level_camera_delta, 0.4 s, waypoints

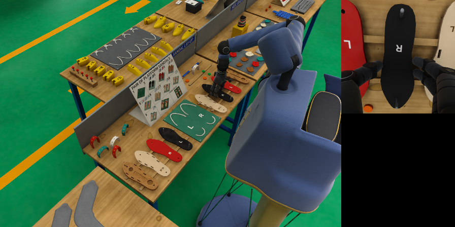R 344 1453 1516, 0 100 0, -62 0 -79, 68, tips 0 -46 176, 15 42 178, -15 46 178. Base. Camera 1484, 0 74 67, 100 0 0

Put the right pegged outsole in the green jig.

R465480456500500500484t500507499i500498499m500492499 B500500500
